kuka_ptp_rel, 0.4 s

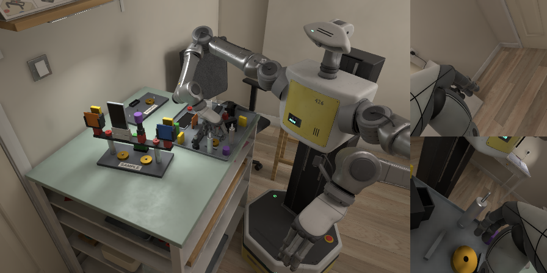R joints 60 98 -82 123 -50 60 83, 345 -303 57, 0 0 -100, -42 91 0, 62, tips 12 12 134, 26 90 135, 6 90 136, -11 44 71. L joints 66 86 -48 126 72 -76 60, 603 339 233, 0 0 -100, -100 0 0, 104, tips 9 10 133, 25 -112 135, 6 -113 135, -11 -113 131. Torso joints 626. Base. Camera 1037 517 872, -49 -63 -61, -79 61 0

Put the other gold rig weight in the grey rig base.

R: PTP_REL {A1 -0.75, A2 -2.24, A3 -4.12, A4 -1.23, A5 -1.87, A6 -3.68, A7 -1.98}
R: GRIP(61.9)
L: PTP_REL {A1 -0.13, A2 0.06, A3 -0.02, A4 0.10, A5 -0.11, A6 0.11, A7 0.07}
SET_torso({t1 1.0})
